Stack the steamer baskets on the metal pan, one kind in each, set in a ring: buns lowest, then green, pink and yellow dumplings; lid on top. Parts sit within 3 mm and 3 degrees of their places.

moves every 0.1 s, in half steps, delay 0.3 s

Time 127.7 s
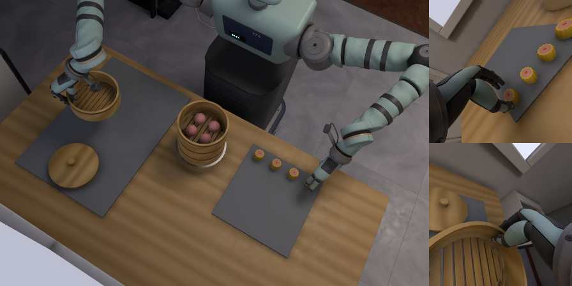C564 R408738396500600499404499473000t513533604i518543606m503544604e429690479 L594765352500600501563500578041t512487605i518434606m503434605e659696418

R594450479
R596454477
R597456476
R599458477
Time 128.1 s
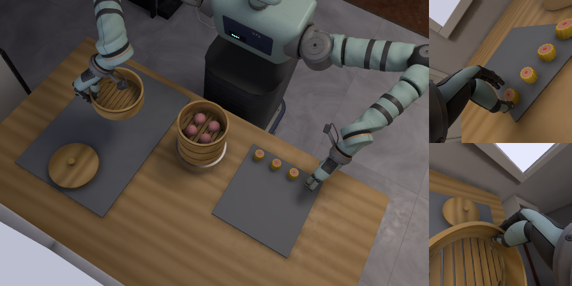C564 R428725391499600500404500473000t513533604i518543606m503544604e438681472 L594765352500600501563500578041t512487605i518434606m503434605e659696418

R600464478
R600468478
R601472476
R603478475e569500453
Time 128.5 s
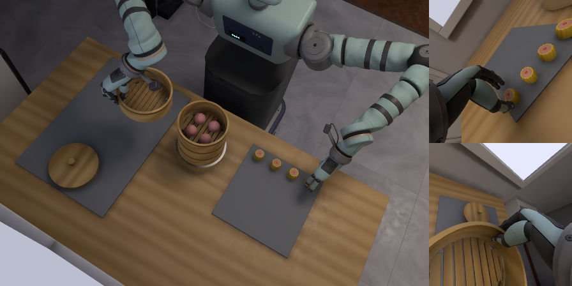C564 R450716385499600501404500473000t513533604i518543606m503544604e450674463 L594765352500600501563500578041t512487605i518434606m503434605e659696418

R599490477
R590506480
R568518486
R536526493
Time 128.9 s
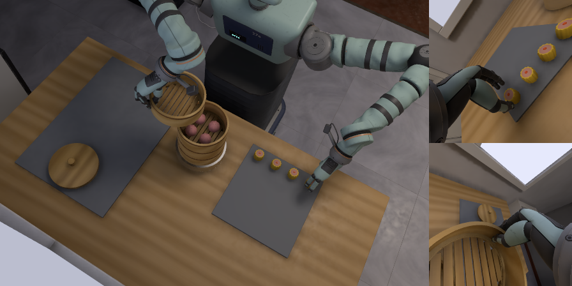C564 R473711379499600501404500473000t513533604i518543606m503544604e465671454 L594765352500600500563500578041t512487605i518434606m503434605e659696418

R514522499
R503508503
hold
hold
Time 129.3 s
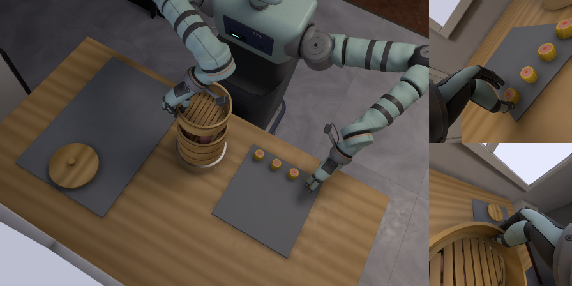C564 R488715375499600501404500473000t513533604i518543606m503544604e475673448 L594765352499600501563500577041t512487605i518434606m503434605e659696418

hold
hold
R496498505
hold
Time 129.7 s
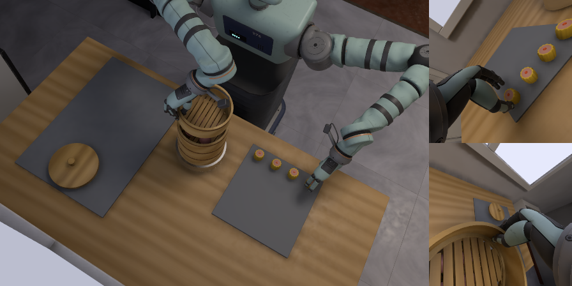C564 R489716375500600501404500473000t513533604i518543606m503544604e475674447 L594765352499600501563500577041t512487605i518434606m503434605e659696418

hold
hold
Rt509540473i497477487
R497498503
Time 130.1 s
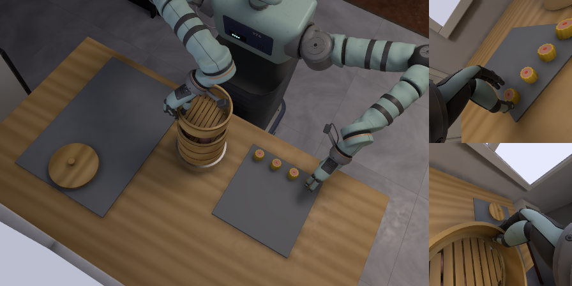C564 R488716375500600501404500473000t513533604i518543606m503544604e475674447 L594765352499600501563500577041t512487605i518434606m503434605e659696418

Rt508540473
Ri497475486
hold
Rt506539474
hold
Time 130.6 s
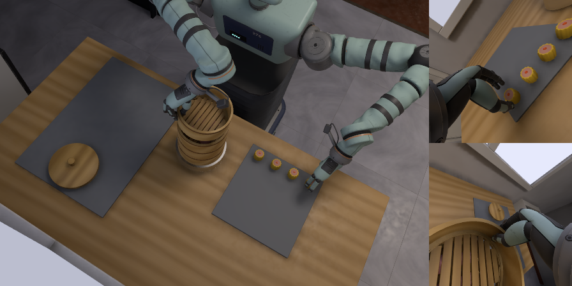C564 R488716375500600501404500473000t514534604i518545606m503544604e474674447 L594765352499600501563500577041t512487605i518434606m503434605e659696418

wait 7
R501502506495496503500 L497514503t501502500i499498500m500498500
R501508506491492505500 L497532503498500499500
R502514504493492505500 L499534504
R502518504496496502500 L499528504
